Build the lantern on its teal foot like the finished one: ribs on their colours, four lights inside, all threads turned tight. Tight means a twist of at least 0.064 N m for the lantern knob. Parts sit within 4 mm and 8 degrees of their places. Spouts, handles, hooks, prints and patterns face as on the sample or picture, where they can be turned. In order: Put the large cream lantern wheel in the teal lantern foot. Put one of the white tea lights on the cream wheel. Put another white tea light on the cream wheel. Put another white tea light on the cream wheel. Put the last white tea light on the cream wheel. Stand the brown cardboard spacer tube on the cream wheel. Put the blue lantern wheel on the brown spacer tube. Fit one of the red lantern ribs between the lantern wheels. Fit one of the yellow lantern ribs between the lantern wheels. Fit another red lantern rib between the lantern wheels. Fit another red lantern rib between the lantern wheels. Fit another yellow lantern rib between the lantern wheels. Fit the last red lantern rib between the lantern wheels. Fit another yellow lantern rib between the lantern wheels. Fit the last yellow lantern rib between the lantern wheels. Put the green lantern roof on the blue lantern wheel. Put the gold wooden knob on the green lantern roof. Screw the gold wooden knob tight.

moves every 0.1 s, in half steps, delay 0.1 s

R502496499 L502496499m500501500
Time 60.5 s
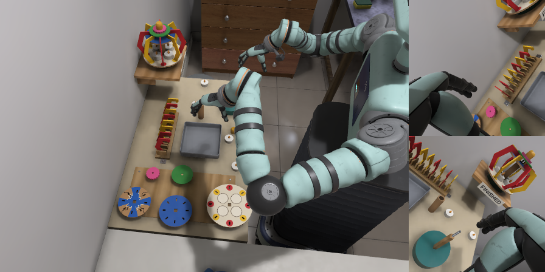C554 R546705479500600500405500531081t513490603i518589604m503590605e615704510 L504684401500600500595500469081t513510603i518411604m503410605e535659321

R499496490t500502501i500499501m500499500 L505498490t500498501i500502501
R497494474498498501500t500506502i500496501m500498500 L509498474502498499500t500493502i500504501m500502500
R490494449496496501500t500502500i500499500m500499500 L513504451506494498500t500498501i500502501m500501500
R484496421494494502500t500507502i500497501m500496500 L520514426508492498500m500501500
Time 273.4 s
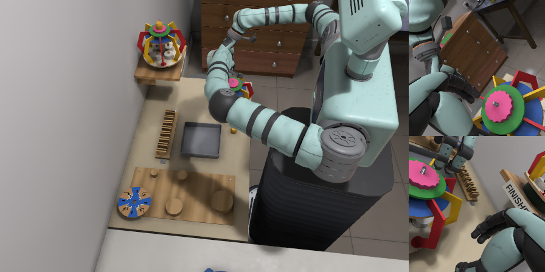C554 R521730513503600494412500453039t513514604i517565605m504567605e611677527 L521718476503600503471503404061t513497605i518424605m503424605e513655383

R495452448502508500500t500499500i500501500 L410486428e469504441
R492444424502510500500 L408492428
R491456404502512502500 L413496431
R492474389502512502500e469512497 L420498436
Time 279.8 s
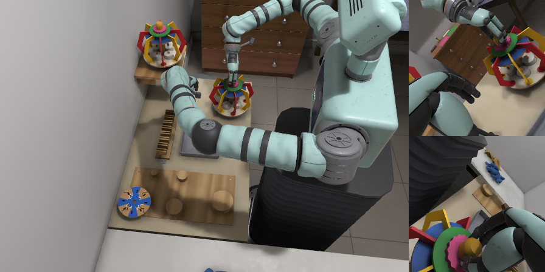C554 R528724482500600501481501402020t512523604i518556605m503554605e594664529 L487715451503600503471503404061t513497605i518424605m503424605e503659361

R502502500500596502500
R502502500500594502500
R503502497500592500500
R503502497500592500500e520520500
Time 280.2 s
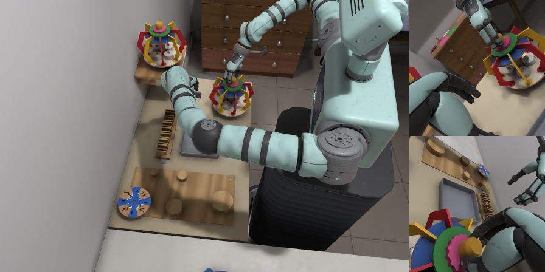C554 R528724482501600501421501438020t512523604i518557605m503554605e604656531 L487715450503600503471503404061t513497605i518424605m503424605e503659361

R503502497498596500500t503510498m501496499
R503500497498598502500
R502500498500598502500
R501500496502598502500
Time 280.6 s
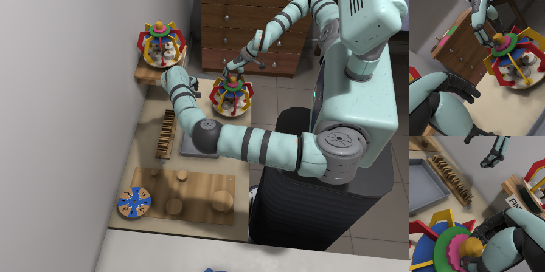C554 R528724482501600499400501505020t512523604i518557605m504554605e606663530 L487715451503600503471503404061t513497605i518424605m503424605e503659361

R501500496502596502500
R501498496502580502500
R501498496502558500500
R501500496502534500500
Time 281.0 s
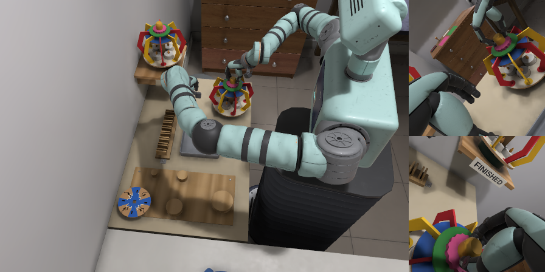C554 R529724482500600500423500564020t513522604i518556605m504554605e596679525 L487715451503600503471503404061t513497605i518424605m503424605e503659362

hold
hold
R502500498500500500500
hold
hold
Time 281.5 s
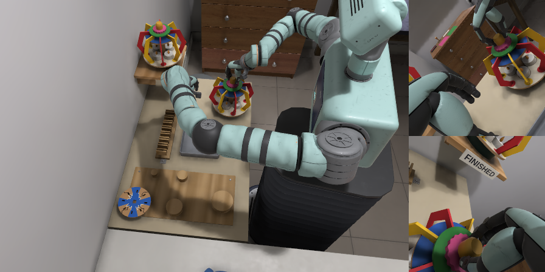C554 R529724482500600500430500571020t512522604i518556605m504554605e592682523 L487715451503600503471503404061t513497605i518424605m503424605e503659361

R501498496500498500500t502509498i499494499m500498499
R501496496500494500500t501503500i500498500m500499500
R499496496500484500500t500499500i500501500m500501500
R500496498500468500500t500499500
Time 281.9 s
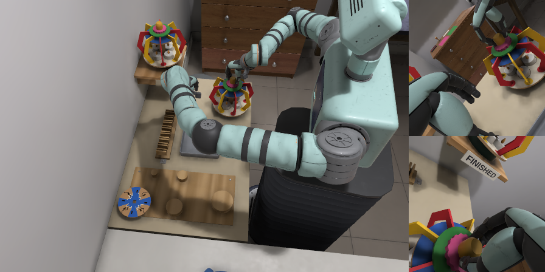C554 R529724482500600500427500569022t512521604i518557605m504554605e592682523 L487715451503600503471503404061t513497605i518424605m503424605e503659361

R502496498500440500500t500498500i500502500m500502500
R503496497500416500500t500498500i500502500m500502500
R502496498500404502500t500497500i500503500m500503500e557416526
R502496498498400500500t500498500i500502500
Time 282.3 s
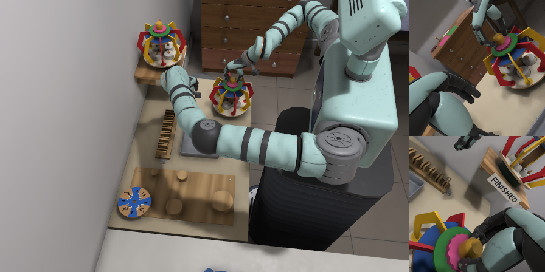C554 R529724481501600500403501525027t512519604i518559605m504557606e602674528 L487715451503600503471503404061t513497605i518424605m503424605e503659361

R502496498498400500500t500499500i500501500m500502500
R500496498498404500500i500499500m500503500
R500496500498406500500
R498494500498406500500i500499500
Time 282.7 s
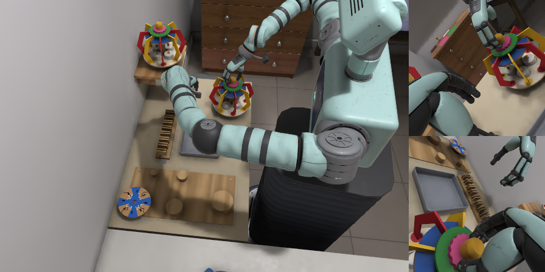C554 R529724481501600501412502453030t512518604i518560605m504560606e607658531 L487715451503600503471503404061t513497605i518424605m503424605e503659361

R498494498498404500500i500501500
R499494496498402500500
R501496496498400500500
R501496496500400500500
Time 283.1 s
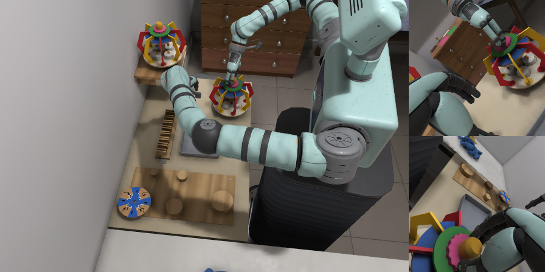C554 R528724482500600500466500406031t512518604i518561605m504561606e600659530 L487715451503600503471503404061t513497605i518424605m503424605e503659361

R501496496500400500500
R501496496500400500500
R501496496502400500500
R502498498502402500500
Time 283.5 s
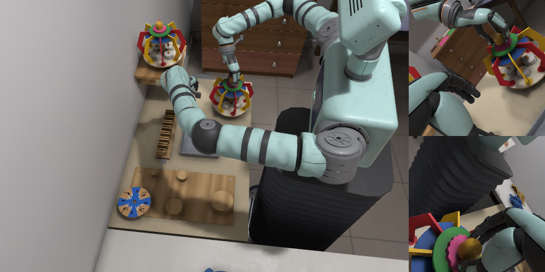C554 R528724481500600499539499408031t512518604i518561605m504561606e585666526 L487715451503600503471503404061t513497605i518424605m503424605e503659361

R502498498502416502500
R502496498504436501500
R502496500504462499500
hold
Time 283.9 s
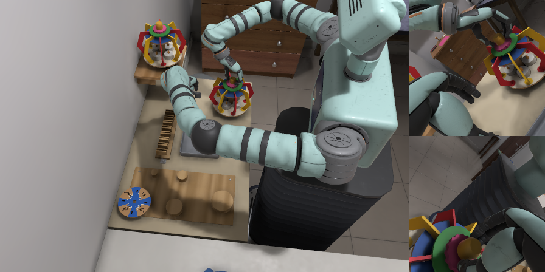C554 R528724481500600499582500443031t512518604i518561605m504561606e572667521 L487715451503600503471503404061t513497605i518424605m503424605e503658361

hold
hold
hold
R503494495500502500500t500505500i500495500m500495500
R505492493500504500500m500494500
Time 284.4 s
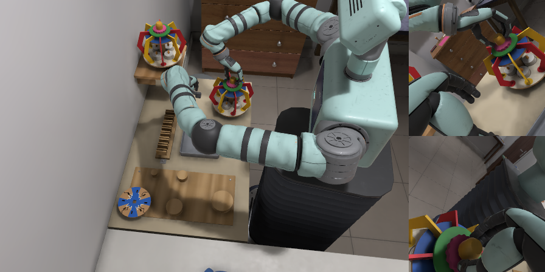C554 R528724481500600500584500445031t512518604i518561605m504561606e571667521 L487715451503600503471503404061t513497605i518424605m503424605e503658361

R505494495t500505500i500495500m500494500
R503496497500506500500t501500500i500495500m500494500
R503498497500516500500i500499500m500494500
R503500497500532500500m500494500
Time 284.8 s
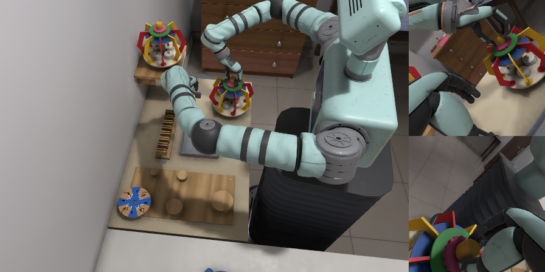C554 R528723481500600500581500441023t512519605i518556606m504554606e572667521 L487715451503600503471503404061t513497605i518424605m503424605e503658361

R502500498500560500500t501506499i500497499m500500499
R502500498500584500500t501512497i500493498m500499498
R502500500500596500500t501516496i499491498m500498498
R502498500500600500500
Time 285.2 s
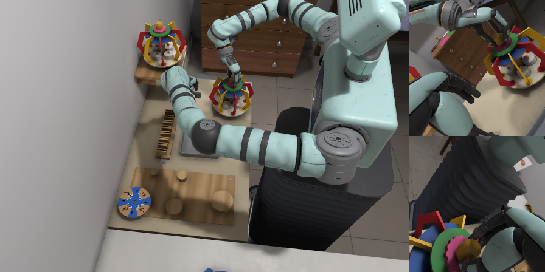C554 R528724481500600500543500410021t511520604i518554605m504552605e580667525 L487715451503600503471503404061t513497605i518424605m503424605e503658361

R502498498500600502500t503514497m500497499
R502498498500598502500
R502498498500598500500t504514497
R502498498500600500500
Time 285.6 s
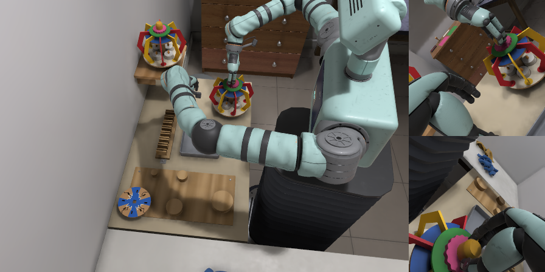C554 R528724481500600501470501405020t511521604i517555606m503552605e596663529 L487715451503600503471503404061t513497605i518424605m503424605e503659361

R503500497500598500500
R505500497500594500500
R505500495500592500500
R503500495500594502500
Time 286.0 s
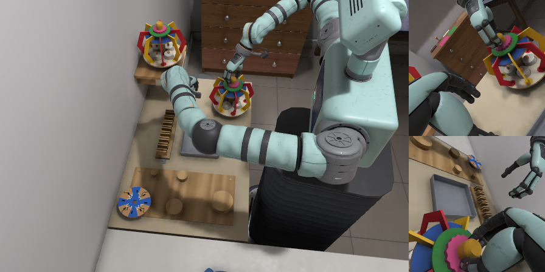C554 R528724481502600501414502449020t511521604i517555606m503553605e605656531 L487715451503600503471503404061t513497605i518424605m503424605e503659361

R501500496500596502500
R502500498500600502500
R502500498500600502500
R501498496500598502500
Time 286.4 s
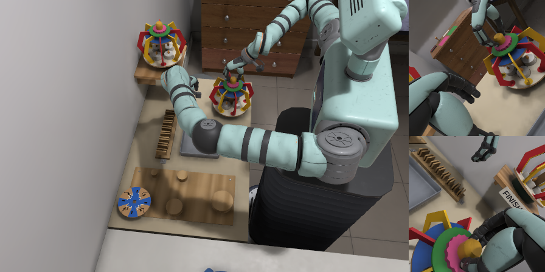C554 R528724482501600499402501520020t511521604i517555606m503553605e604665530 L487715451503600503471503404061t513497605i518424605m503424605e503659361

R501498496502584502500
R501498496502564500500t504512497i500490497
R501498496502536500500
hold
